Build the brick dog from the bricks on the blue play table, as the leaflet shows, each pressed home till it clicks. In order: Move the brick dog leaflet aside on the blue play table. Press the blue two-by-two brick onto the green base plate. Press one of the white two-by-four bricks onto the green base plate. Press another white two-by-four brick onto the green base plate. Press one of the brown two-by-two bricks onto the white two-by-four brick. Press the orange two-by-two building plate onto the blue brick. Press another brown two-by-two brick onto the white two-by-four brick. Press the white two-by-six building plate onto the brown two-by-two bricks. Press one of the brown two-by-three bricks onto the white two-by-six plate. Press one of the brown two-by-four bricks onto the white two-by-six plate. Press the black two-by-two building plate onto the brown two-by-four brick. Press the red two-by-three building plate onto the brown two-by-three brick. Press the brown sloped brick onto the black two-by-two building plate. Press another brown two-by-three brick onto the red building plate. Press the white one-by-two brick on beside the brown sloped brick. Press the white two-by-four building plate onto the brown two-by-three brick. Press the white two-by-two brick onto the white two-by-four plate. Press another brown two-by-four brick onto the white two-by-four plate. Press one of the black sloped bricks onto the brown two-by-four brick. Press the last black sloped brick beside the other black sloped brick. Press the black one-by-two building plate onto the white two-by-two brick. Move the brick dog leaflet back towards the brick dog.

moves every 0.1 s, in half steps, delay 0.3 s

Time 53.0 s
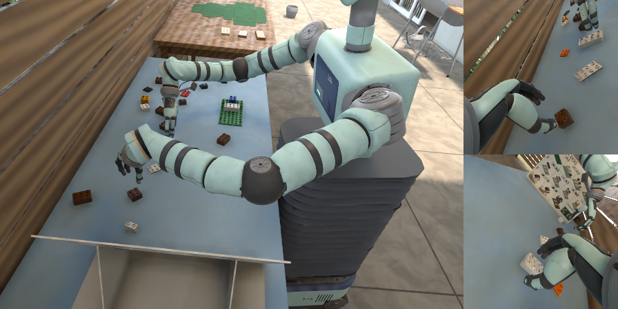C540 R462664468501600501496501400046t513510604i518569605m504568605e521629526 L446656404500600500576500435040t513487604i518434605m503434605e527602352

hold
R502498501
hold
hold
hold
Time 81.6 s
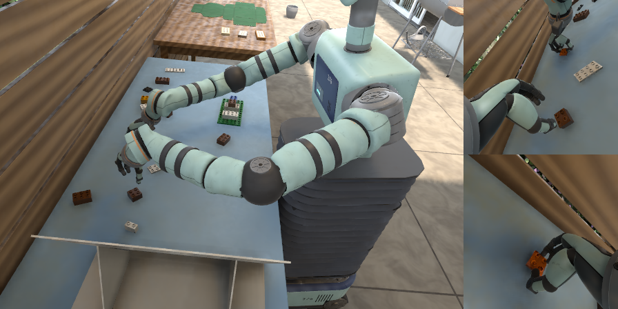C540 R436671464505600495405506532017t514518591i515558591m505537558e517626504 L446656404500600500576500435040t513487604i518434605m503434605e527602352

R529404527498496499500t500506498m500500497
R538412536
R550426548498496499500
R560442560497494496500m500501498
R567460568497494496500e527522559
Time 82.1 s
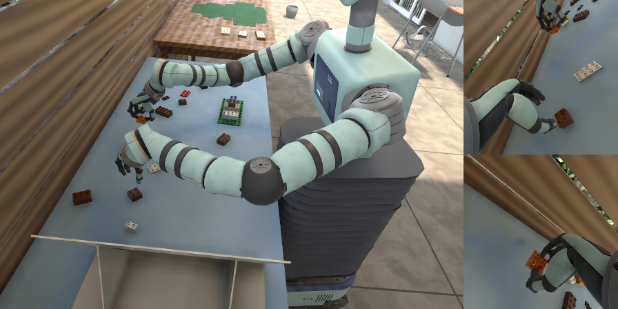C540 R441649470504600494405506530016t514519591i515558591m505537555e517625513 L446656404500600500576500435040t513487604i518434605m503434605e527602352

R571476569497494496500
R573490570497494496500
R574500573497496496500
R574510573497496496500
R573516570497494496500
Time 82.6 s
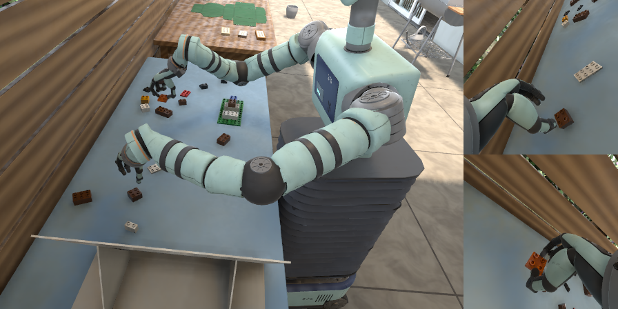C540 R459640488505599491403507524017t514519591i515558592m505538553e526633530 L446656404500600500576500435040t513487604i518434605m503434605e527602352

R571522569497494496500
R571526569497494496500
R571528569497494496500
R571530569499494497500e593522542
R571530569498496499500e598522531
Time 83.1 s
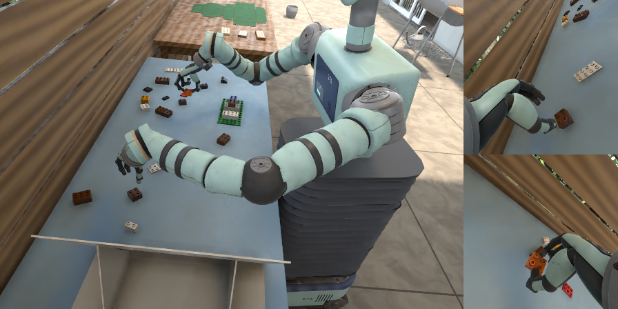C540 R478645507507599488402509519017t514519591i515558592m505538553e546641549 L446656404500600500576500435040t513487604i518434605m503434605e526602353

R570530567496496498500e601518526
R570530567497494496500e601512520
R571530569497494496500e601510511
R571530569497494496500e601508502
R568530566e596506495
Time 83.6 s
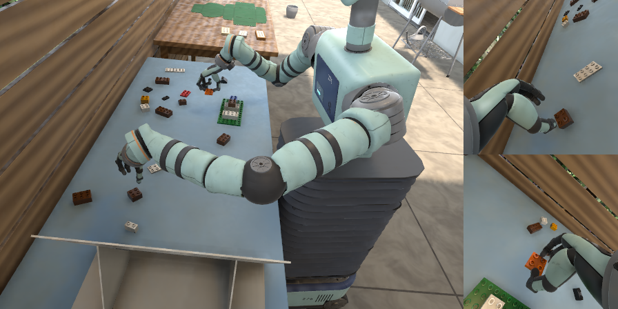C540 R497654526508599485401510514017t514519591i515558592m505538553e574646558 L446656404500600500576500435040t513487604i518434605m503434605e526602353

R566530562498496499500e588504487
R563530559e577502482
R550530548e559504479
R536532532e537506478
R519528516e520508481
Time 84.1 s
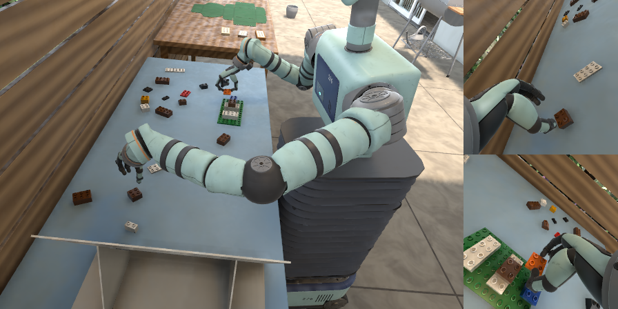C540 R515663544510598483401512509017t514519591i515558592m505538553e600647556 L446656404500600500576500435040t513487604i518434605m503434605e526602353

R507518503e504508487
R503508499e496506494
hold
hold
hold
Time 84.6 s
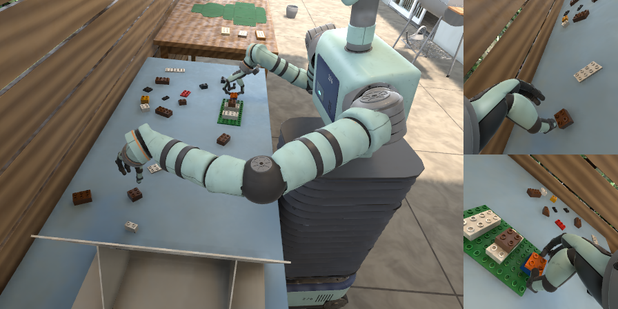C540 R519669549510598483401512509017t514519591i515558592m505538553e607649551 L446656404500600500576500435040t513487604i518434605m503434605e526602353

hold
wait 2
R501498498
hold
hold
R500498500493500506500
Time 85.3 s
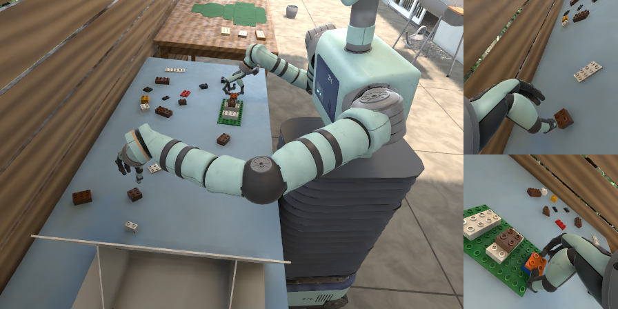C540 R519669549510598483401512509017t514519591i515558592m505538553e606649551 L446656404500600500576500435040t513487604i518434605m503434605e526602353

R499498502488500512500
R502500501488502512500
R502502501492502507500
R501502498496500505500
R501504498
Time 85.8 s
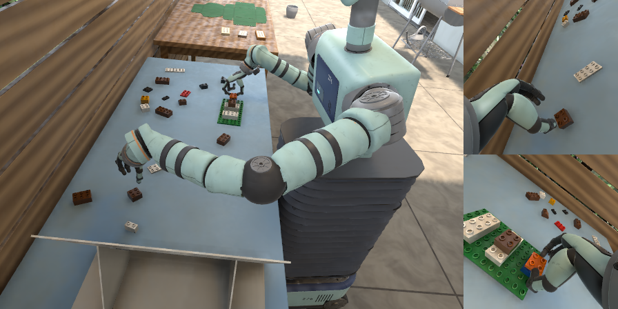C540 R519670549504597476401507509017t514519591i515558592m505538553e608650549 L446656404500600500576500435040t513487604i518434605m503434605e526602353

hold
hold
hold
R503504499t501511496i502489495
R503506499t501516494i503484492m500500501
R501510498t501517493i503483491
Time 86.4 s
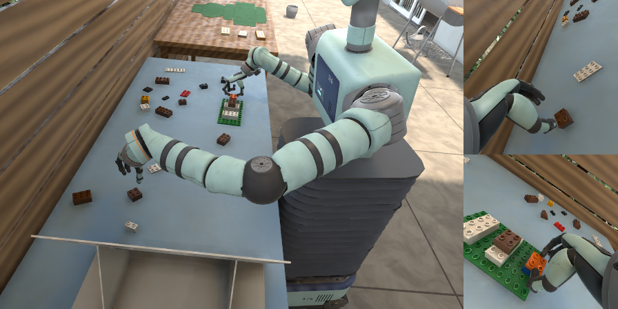C540 R519671549502597474401505509017t514519591i515558591m505538553e609651547 L446656404500600500576500435040t513487604i518434605m503434605e526602353

R501514498i502483492m501500500
R501514498
R503514499
R502514501
hold
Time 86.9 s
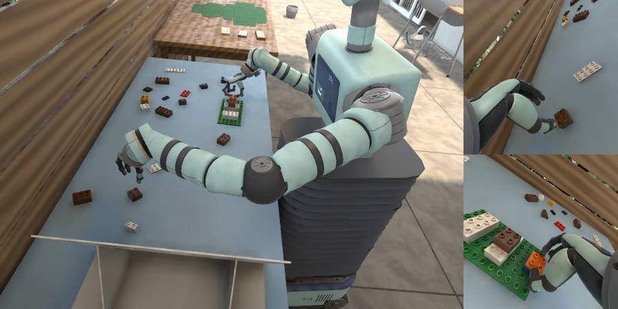C540 R518672549502597474400504509017t514518591i515558591m506538553e609652547 L446656404500600500576500435040t513487604i518434605m503434605e526602353

hold
hold
R502506501t501514495i502487495
R502498501t500505499i500495499
R502496501t500499500i500501500
Rt500498500
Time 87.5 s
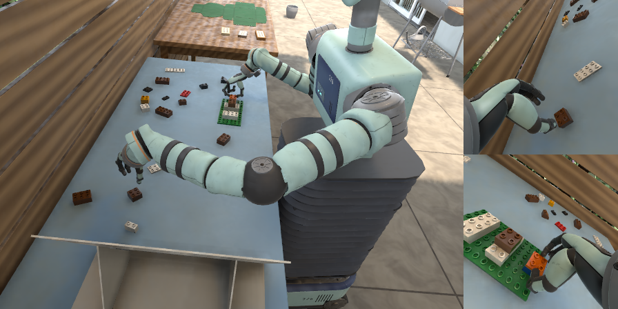C540 R518672549502597475400505509017t514518591i514558590m506538553e609652547 L446656404500600500576500435040t513487604i518434605m503434605e526602353

Rt500497500i500503500
Rt500497500i500503500
Rt499495499i499507500m500500501
Rm500499505
Ri499505501m499500505
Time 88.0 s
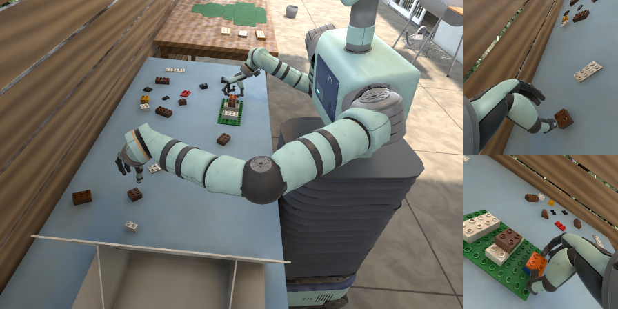C540 R519672549503597474401505509021t514516591i514560590m506538553e609651547 L446656404500600500576500435040t513487604i518434605m503434605e526602353

R502496501t500499500m499500505 L503498499t500503500i500497500m500497500
R502486501m499500505e494500504 L503508499
R500474500e490496511 L500520500
R488468507502502501500 L498532499
R469466518503506499500 L499540497
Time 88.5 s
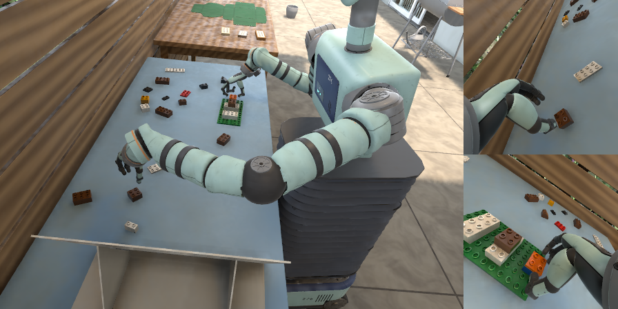C540 R519670549503597474401505509027t513512590i513566591m505537560e609651547 L446658404500600500576500435044t513489604i518432605m503432605e526602353

R448468531507514499500m500500501 L499534497
R430472540513520502500e425498526 L500520500
R421476544515524501500e414500517 L502508501
R419478544516526499500e411496515 L503500499
R419478545518526500500e410490512
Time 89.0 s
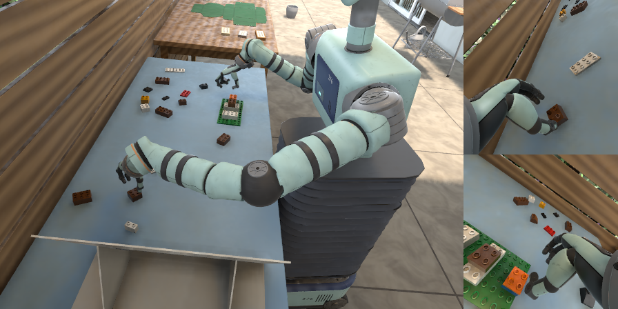C540 R507663555501598479402505518027t513512591i513566591m505537562e597649555 L445666404500600500576500435045t513490604i518431605m503431605e526608356

R419478545518526500500e410488508
R421478544516526499500
R427480543516524499500
R437482534512518499500
R450486527509512500500
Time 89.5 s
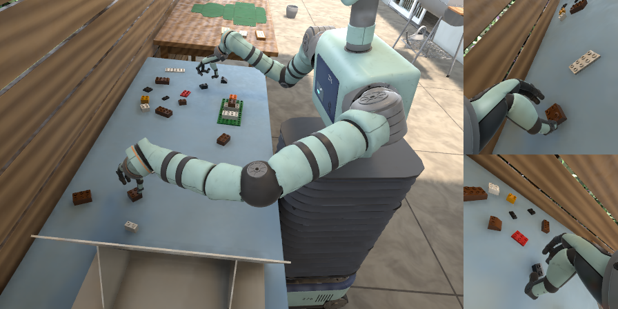C540 R484658568500600493409502542027t513512591i513566591m505537562e573645558 L445667404500600500576500435045t513490604i518431605m503431605e526608356

R466488519506506501500
R482492509
R492496503
hold
hold
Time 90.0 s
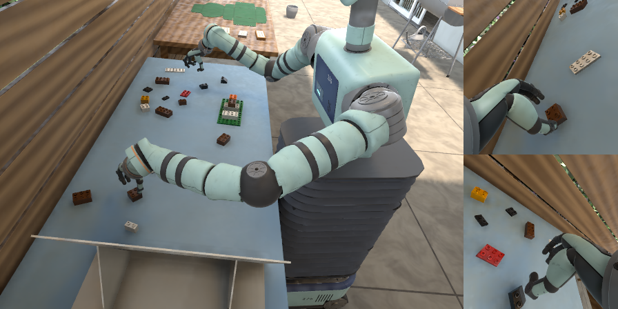C540 R472655575500600500414500550027t513512591i513566591m505537562e560641559 L445666404500600500576500435045t513490604i518431605m503431605e526608356

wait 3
L501496498
hold
hold
R503496499500502500500
hold
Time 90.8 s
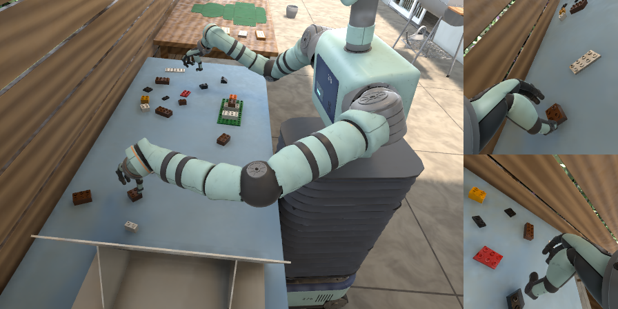C540 R471655576500600500414500550027t513512591i513566591m505537562e560641558 L445666404500600500576500435045t513490604i518431605m503431605e526608356

R501496498500500500500
L505500498500506500500
L505502498500512500500
L505506498500514500500
L505512498500512500500
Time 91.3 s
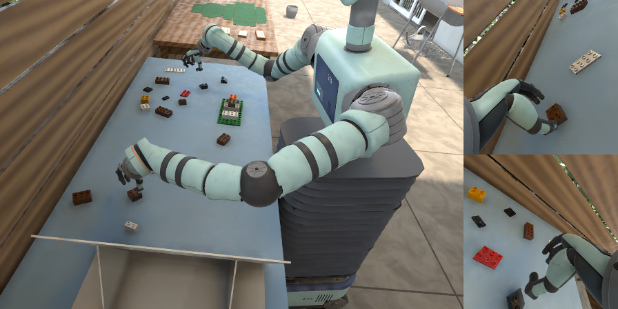C540 R471656576500600500414500551027t513512591i513566591m505537562e559641558 L445667404500600500575500434045t513490604i518431605m503431605e526608356

L504516497500510500500
L504518497500508500500
L504516500
L503512499t500497500i500503500m500502500
L503508499t500494500i500505500m500504500
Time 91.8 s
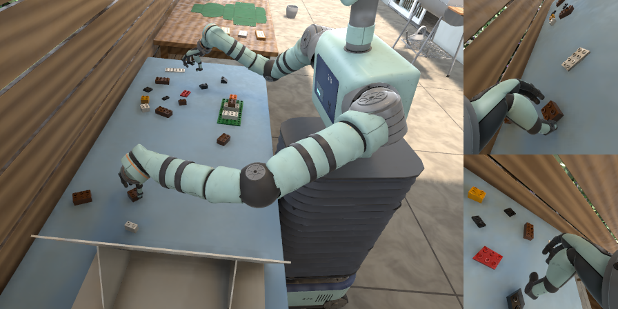C540 R471655576500600500414500551027t513512591i513566591m505537562e559641558 L446671404500600500567500426045t513490604i518431605m503431605e526611358

L503504499m500504500
Lt500495500i500505500m500504500
Lt500496500i500505500m500504500
Lt500497500i500505500m500504500
Lt500497500i500504500m500504500
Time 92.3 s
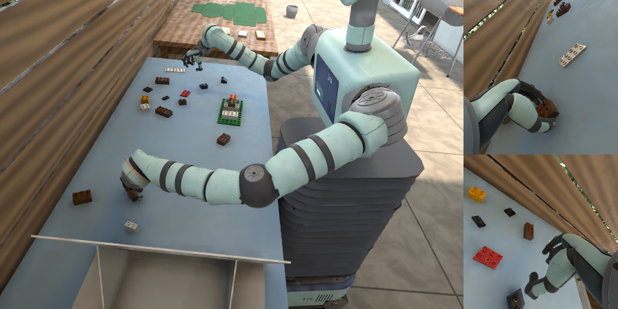C540 R471655576500600500414500551027t513512591i513566591m505537562e559641558 L446674404500600500567500426036t513484604i518436605m503435605e526613360

Lt500497500i500504500m500504500
Lt500501500i500499500m500504500
Lt499500500i499500500m500499500
L503486499t500490498i499506498m500502499
L506474501t502479495i499513497m500504499
L516466508500502500500t503474492i500517495m500508498
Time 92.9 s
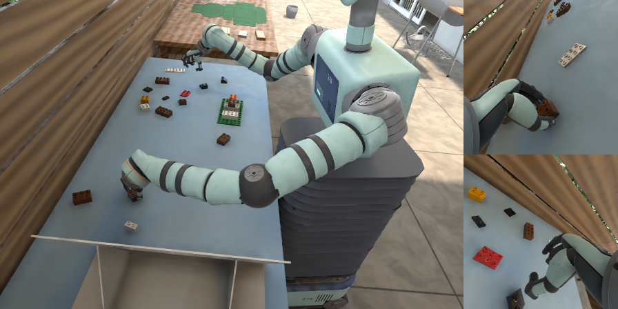C540 R471656576500600500414500551027t513512591i513566591m505537562e559641558 L446674404500600500567500426030t513483605i518440605m503441605e526613360

L528460516500508500500
L547460531502516501500t503476492i500518495m500509497
L563462544502524501500
L570466549500526500500i499517495e505482480
L570470549501526498500
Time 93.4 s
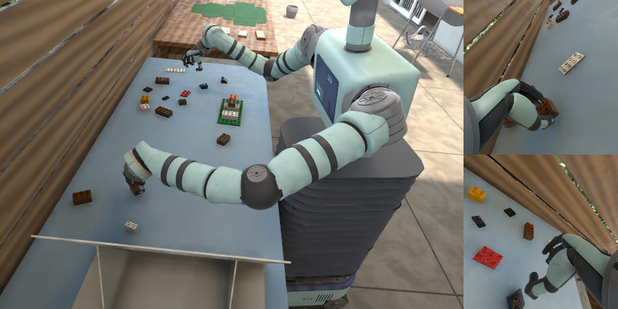C540 R471655576500600500414500551027t513512591i513566591m505537562e559641558 L450666407500600500564500423026t513480604i518442605m503441605e528609354

R503496499 L561474540501522498500
L549480532501516498500
L534486523501510498500
L521492512
L511494505
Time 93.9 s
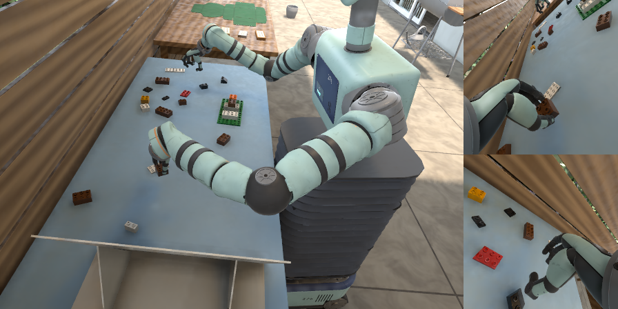C540 R471655576500600500414500551027t513512591i513566591m505537562e559641558 L466659419499600500546500411026t513480604i518442605m503441605e530605349

hold
hold
hold
B500497500
B499488500
B498476500
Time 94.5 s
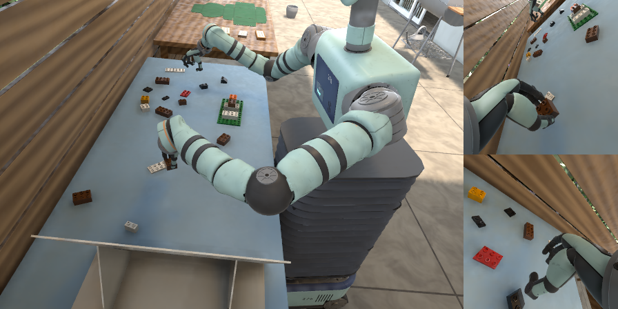C540 R471655576500600500414500551027t513512591i513566591m505537562e559641558 L470657422500600500544500410026t513480604i518442605m503441605e530605349

B497463500
B495453500
B495445500
B495440500
B494438500
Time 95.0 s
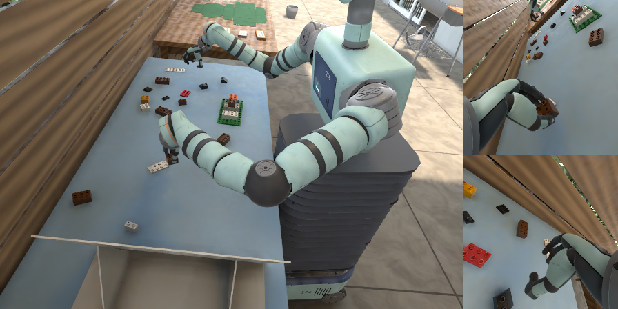C540 R471655587500600501414500551027t513512591i513566591m505537562e560641574 L470658434500600501544501410026t513480604i518442605m503441605e530605364

B494439500
B495443499
B495449499
B496458500
B497470500
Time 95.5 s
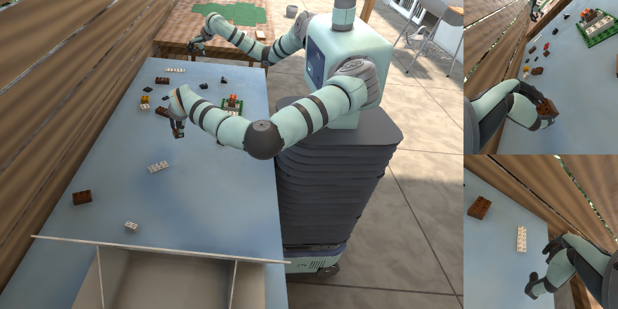C540 R472656621500600500414500551027t513512591i513566591m505537562e560641607 L471657468500600500544500410026t513480604i518442605m503441605e530605397

B498483500
hold
hold
hold
hold
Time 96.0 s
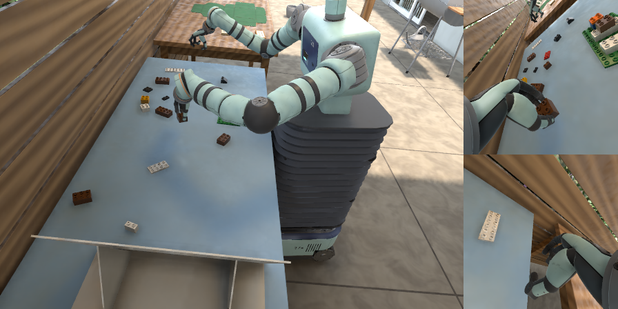C540 R472656639500600500414500551027t513512591i513566591m505537562e560641621 L471657485500600500544500410026t513480604i518442605m503441605e531605411

hold
hold
hold
hold
L512498503
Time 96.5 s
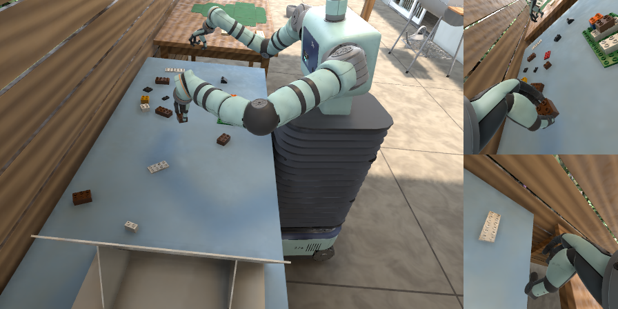C540 R472656638500600500414500551027t513512591i513566591m505537562e561641621 L471657485500600500544500410026t513480604i518442605m503441605e531605411

L524496514500502500500
L541498526500510500500
L558500536500518500500
L570502544500524500500
L576502550500528500500
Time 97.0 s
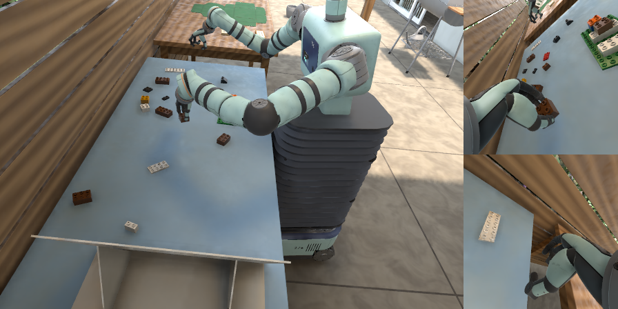C540 R472655638500600500414500551027t513512591i513566591m505537562e561641621 L474657487500600500542500409026t513480604i518442605m503441605e531605411

L578502550501530498500
L578502550501532498500
L580502551500532500500
L579502549500530500500
L573504546501528498500
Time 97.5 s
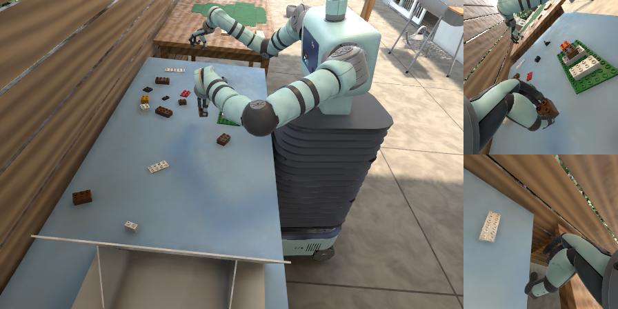C540 R472655638500600500414500551027t513512591i513566591m505537562e560641621 L496659502500600500515500401026t513480604i518442605m503441605e530608414

L568506543501524498500
L554512535500514500500
L538518523500506500500
L522518510
L508514502
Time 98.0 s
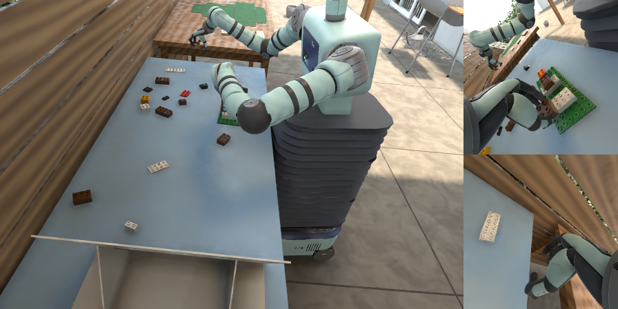C540 R472656638500600500414500551027t513512591i513566591m505537562e560641621 L513661514500600500493500400026t513480604i518442605m503441605e527611421

L503508499
hold
hold
hold
hold
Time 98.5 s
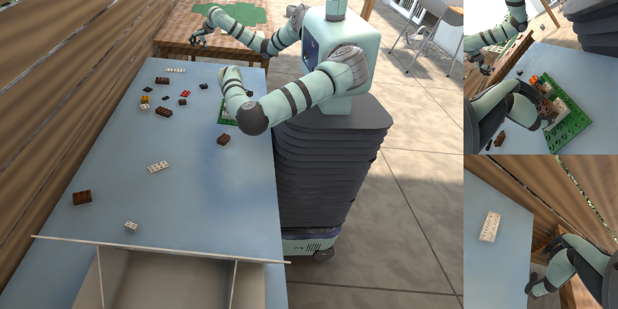C540 R472655638500600500414500551027t513512591i513566591m505537562e560641621 L516665516500600500492500400026t513480604i518442605m503441605e528614422

L500498500
hold
L500500500
L502502501
L502504501
L503504499
hold
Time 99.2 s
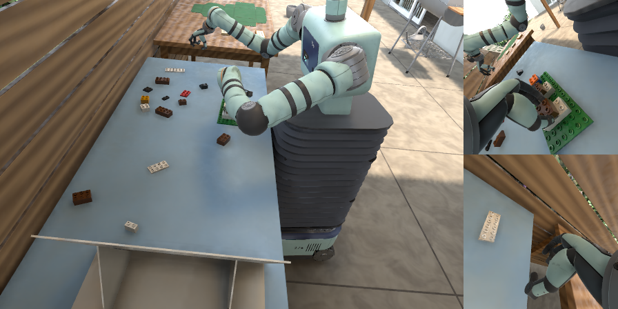C540 R472656638500600500414500551027t513512591i513566591m505537562e560641621 L516666516500600500492500400026t513480604i518442605m503441605e528615423

hold
hold
L501504498t504473490i498519493m501510497
L501508498t504472490i498520493
L502510496500498500500
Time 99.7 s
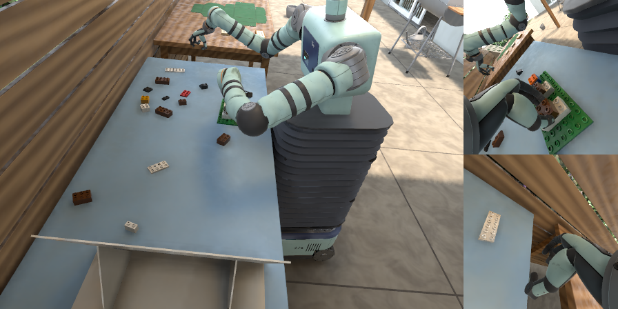C540 R472656638500600500414500551027t513512591i513566591m505537562e560641621 L516666517500600500492500400026t513480604i518442605m503441605e528615423

L502514496i500519494
L501516498
L501516498500500500500
Lt503471489m500509497
hold
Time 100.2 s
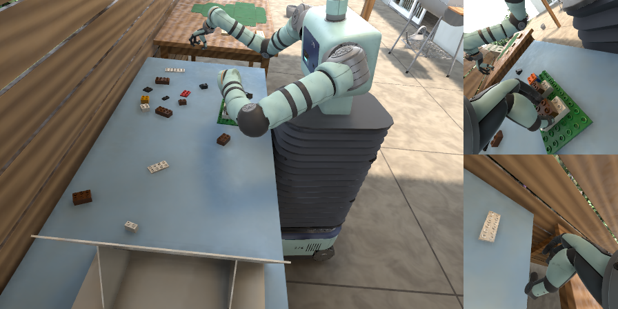C540 R472655638500600500414500551027t513512591i513566591m505537562e560641621 L516668517500600500492500400025t513480604i516443605m503442605e528616423

hold
L500506496
L500498496t502478493i501514496m501506498
L501498498t501493499i500505499m500503500
Lt500501500i499500500m500500499
Lt500501500i499499500m500499500
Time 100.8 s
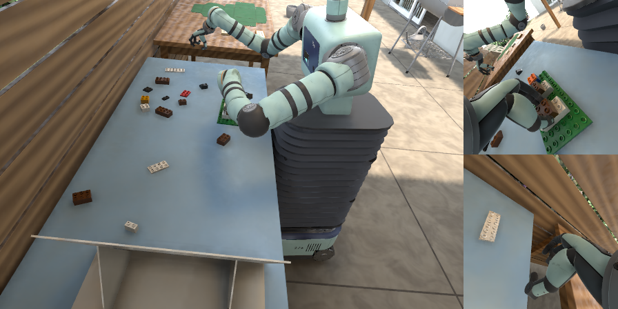C540 R472656638500600500414500551027t513512591i513566591m505537562e560641621 L516667517500600500492500400026t512480604i516442605m503442605e528616423

Lt500502500i500498500m500498500
Lt500502500i500498500m500498500
Lt500506500i500495500m500494500
Li501493500m500493500
Lt500504500i501495500m500496500
Li502497500
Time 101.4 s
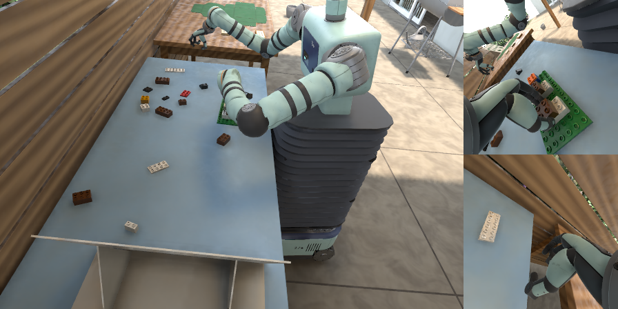C540 R472655638500600500414500551027t513512591i513566591m505537562e560641621 L516668517500600500492500400032t512484604i516440605m503439605e528616423

R501498498 L501494498
R493500492500504500500 L501484498m500500501
R485502484500508500500 L502472496t500499500
R477506478500516500500 L499456488500498500500
R474512475498526499500 L494446475500494500500
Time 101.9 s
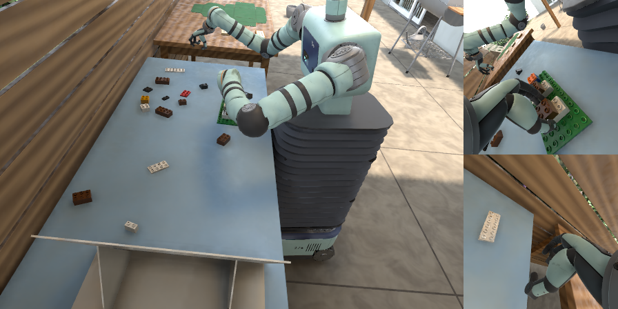C540 R472656638500600500414500551027t513512591i513566591m505537562e560641620 L516667517500600500492500400042t512488604i518434605m503434605e528615423

R473512474498532499500 L487452452500484500500
R471512473498536499500 L483468434500474500500
R472512471497536501500 L480480431500468500500
R471512473499536502500 L480490435501466498500
R471512473498536499500 L481496438501464498500
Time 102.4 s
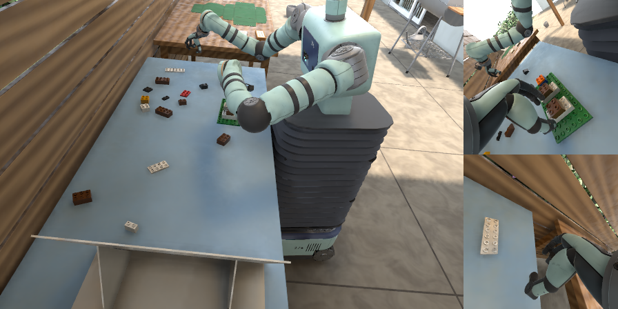C540 R465659632501600498428502569027t513512591i513566591m505537562e550642612 L514656509500600500501500400041t512488604i518434605m503434606e530606413

R471512473498536499500 L481498438500464500500
R471512473499536502500 L483498439500464500500
R472512475499538502500 L484498437498464499500
R472512475497536501500 L481498438497464501500
R473512474497534501500 L481500438500464500500
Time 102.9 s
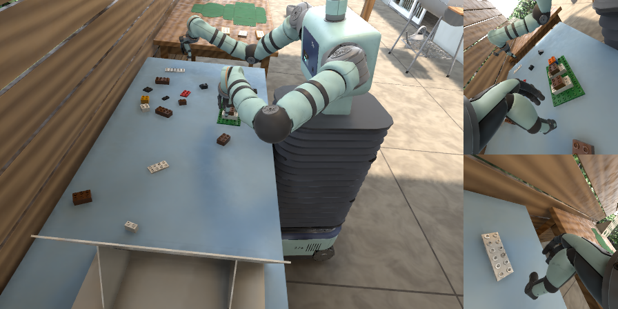C540 R455664624500600495459504591027t513512591i513566591m505537562e537641599 L507654490500600501537501407041t512488604i518434605m503434606e540603399

R476510475499528502500 L481498438500464500500
R479510479500522500500 L483498439500464500500
R482508482500514500500 L483498439499466502500
R486506487 L480498440499466502500
L482498440500464500500
